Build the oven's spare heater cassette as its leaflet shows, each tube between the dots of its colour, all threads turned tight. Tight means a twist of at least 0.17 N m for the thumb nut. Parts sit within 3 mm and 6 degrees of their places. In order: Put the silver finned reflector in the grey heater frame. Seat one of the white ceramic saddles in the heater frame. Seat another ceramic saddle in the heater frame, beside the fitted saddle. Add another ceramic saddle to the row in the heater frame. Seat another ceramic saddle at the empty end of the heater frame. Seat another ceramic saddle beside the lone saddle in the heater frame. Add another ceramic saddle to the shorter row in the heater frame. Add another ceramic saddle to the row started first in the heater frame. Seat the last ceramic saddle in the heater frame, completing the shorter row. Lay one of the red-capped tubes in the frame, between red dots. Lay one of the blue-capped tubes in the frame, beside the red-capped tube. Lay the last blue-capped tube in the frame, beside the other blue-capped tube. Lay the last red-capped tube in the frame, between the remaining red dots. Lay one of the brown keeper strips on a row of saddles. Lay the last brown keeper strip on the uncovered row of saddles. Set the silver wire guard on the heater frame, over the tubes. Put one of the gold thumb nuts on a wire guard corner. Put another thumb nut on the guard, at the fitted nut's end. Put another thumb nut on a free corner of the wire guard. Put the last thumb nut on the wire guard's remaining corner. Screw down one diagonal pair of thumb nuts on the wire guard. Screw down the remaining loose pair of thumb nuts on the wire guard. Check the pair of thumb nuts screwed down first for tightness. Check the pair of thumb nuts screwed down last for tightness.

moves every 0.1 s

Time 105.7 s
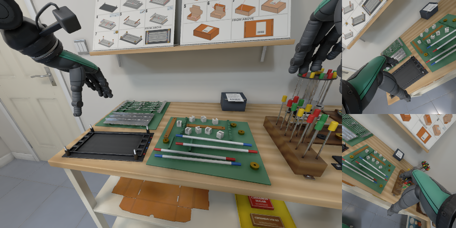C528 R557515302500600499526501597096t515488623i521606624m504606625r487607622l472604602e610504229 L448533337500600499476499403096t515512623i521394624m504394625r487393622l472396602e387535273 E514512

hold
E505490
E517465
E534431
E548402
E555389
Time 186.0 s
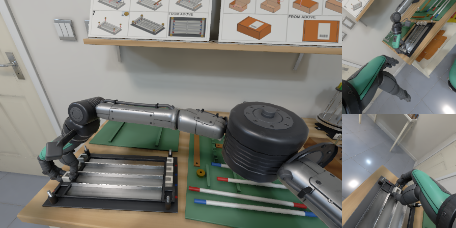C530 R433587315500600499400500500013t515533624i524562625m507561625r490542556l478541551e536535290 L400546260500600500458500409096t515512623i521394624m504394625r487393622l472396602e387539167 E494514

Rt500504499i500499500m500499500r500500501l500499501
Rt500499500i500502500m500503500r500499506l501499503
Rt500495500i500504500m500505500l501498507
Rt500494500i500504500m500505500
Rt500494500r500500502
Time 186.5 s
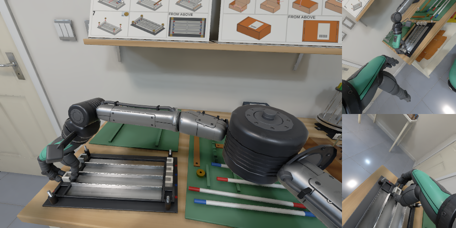C530 R433587315499600501400499500022t515528624i524566625m506566625r490541562l479539557e536536291 L400546260500600500458500409096t515512623i521394624m504394625r487393622l472396602e387539167 E494514

Rt500497500r500500502l500500502
Rt500499500r500500502l500500502
Rr500500502
Rt500501500r500500502
hold
R501497500r500499501
R501487500
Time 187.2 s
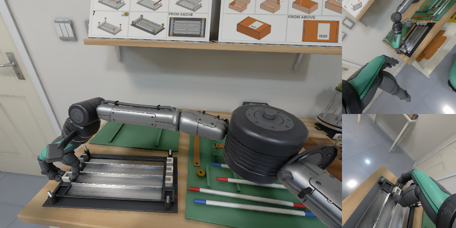C530 R433587315499600501400499500024t515527624i524566625m506567625r490540566l479539560e536536291 L400546260500600500458500409096t515512623i521394624m504394625r487393622l472396602e387539167 E494514

R503477501500501500500
R515472506500503500500
R530475512500505500500
R543484518500508500500e542489506
R551495520499509500500e548492505
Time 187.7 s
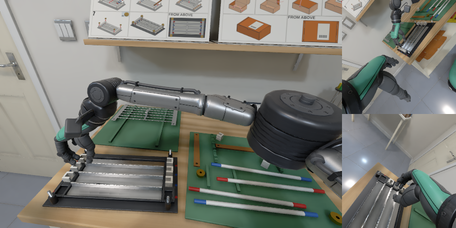C530 R446576320499600501400499509024t515527624i524566625m506567625r490540566l479539560e547530292 L400546260500600500458500409096t515512623i521394624m504394625r487393622l472396602e387539167 E494514

R554500521499510500500e550496502
R554500522499510500500t500499500e548498499
R554499522500509500500e545498496
R554501522500509499500e544500493
R553500522500509500500e541501491
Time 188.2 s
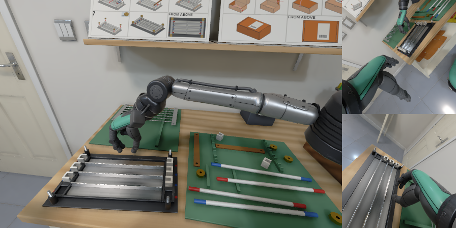C530 R474576331499600501403498526025t515527624i524566625m506567625r490540566l479539560e572529291 L400546260500600500458500409096t515512623i521394624m504394625r487393622l472396602e387539167 E494514

R553500522499510500500i500501500m500501500e539502489
R554499522499510500500e536502488
R554500522499509499500e534502486
R554500522499509499500e532502485
R553500521500510500500t500499500e529503485
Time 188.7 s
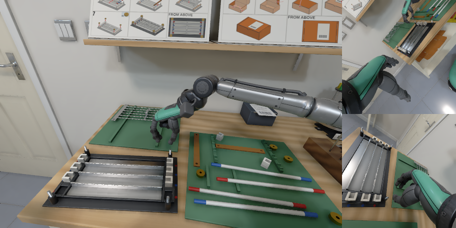C530 R502576342498600500409499542026t515527624i524567625m506568625r490540566l479539560e591530284 L400546260500600500458500409096t515512623i521394624m504394625r487393622l472396602e387538167 E494514

R553500522500510500500e527505485
R553499522500509500500e523502485
R554500522500509500500
R554499522500510500500i500501500
R554501522499510499500
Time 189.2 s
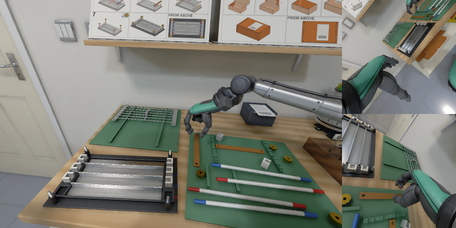C530 R530577353498600500418498557027t515526624i524568625m506568625r490540566l479539560e603533276 L400546260500600500458500409096t515512623i521394624m504394625r487393622l472396602e387539168 E494514

R553500522499509499500
R552499522500509500500e511499490
R549501520500510500500
R535507515500509500500
R520515508500508500500
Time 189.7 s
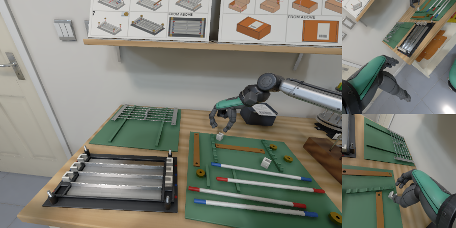C530 R553578362498600500428499570027t515526624i524568625m506568625r490540566l479539560e608533272 L400546260500600500458500409096t515512623i521394624m504394625r487393622l472396602e387539167 E494514

R508512503
R503505501500502499500
hold
hold
hold
R499505499501500500500
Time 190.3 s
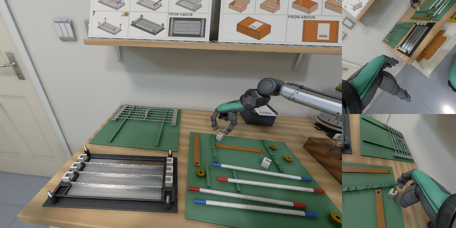C530 R555581363498600500431499572027t515526624i524568625m506568625r490540566l479539560e609534271 L400546260500600500458500409096t515512623i521394624m504394625r487393622l472396602e387539167 E494514

R499511499502499499500
R500515499
R500513500
R500509500
hold
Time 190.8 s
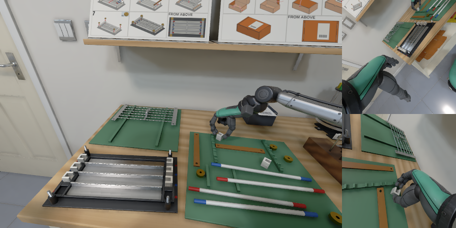C530 R555586363499600502430498571026t515526624i524566625m506568625r490540566l479539560e609536271 L400546260500600500458500409096t515512623i521394624m504394625r487393622l472396602e387539168 E494514

hold
Rt500502500i500500501m500498500
Rt500504500i500498501m500495500
Ri500498501
Rt500504500i500497500m500495500
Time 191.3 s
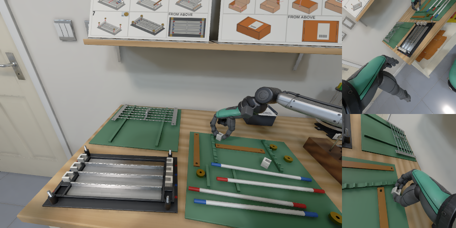C530 R555587362499600501430499571020t515529624i523563625m506564625r490540566l479539560e609536271 L400546260500600500458500409096t515512623i521394624m504394625r487393622l472396602e387539167 E494514

Rt500504500
Rt500501500i501500500m500499500
Rt501505499i500498500m500498499r500500499l500500499
Rt501508498i500497499m500497498r500500497l501500497
R500498500
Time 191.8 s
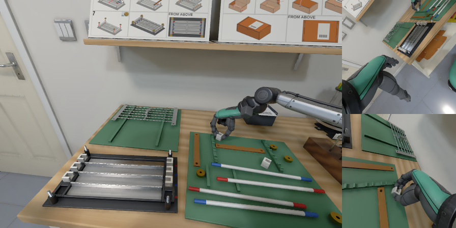C530 R555587362499600501430499571017t515530624i524562625m507562625r490540564l479539558e609536271 L400546260500600500458500409096t515512623i521394624m504394625r487393622l472396602e387539167 E494514

R500487500t501508498i499495499m499496499r500500497
R498476498r500500497l501500498
R490471488499496499500l500500498
R480474476498492499500r500500497l500500498
R471483466497489498500r500500497l500500498e502491497
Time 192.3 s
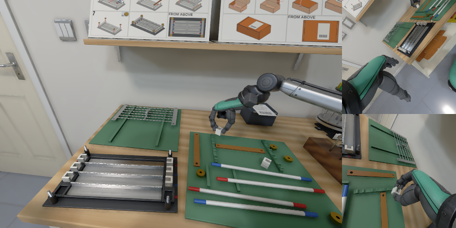C530 R549576356500600500425500566016t515530624i523561626m506562625r490540560l479539555e610534270 L400546260500600500458500409096t515512623i521394624m504394625r487393622l472396602e387539167 E494514

R465494459496487498500e502492497
R462500456495486498500r500501498l500501498
R462500456495486498500
R462499456496486498500
R462500456496486499500t500508498r500501499l500501498
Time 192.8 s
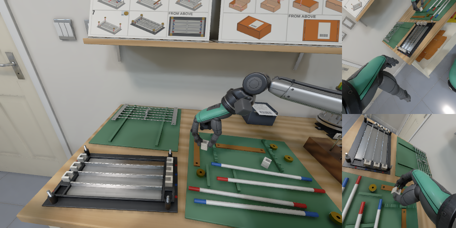C530 R531575336505600494413507548016t515530624i523561626m506562625r490541558l479540553e610531270 L400546260500600500458500409096t515512623i521394624m504394625r487393622l472396602e387538167 E494514

R462500456496486499500e491495508
R462500456496486498500
R462500456496486498500r499501499l500501499
R462501457495486498500
R464504460495486498500
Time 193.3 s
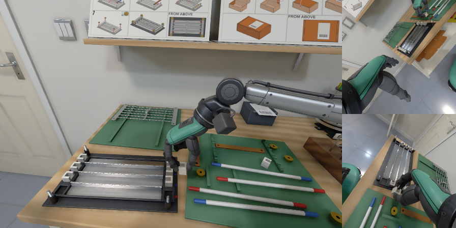C530 R509575312511599488403513521016t515530624i523561626m506562625r490542556l478542551e603529276 L400546260500600500458500409096t515512623i521394624m504394625r487393622l472396602e387538167 E494514

R469510465495486499500r500501499e480499515
R481517477496488499500
R492519491497492500500
R498514499498495500500
R500507500
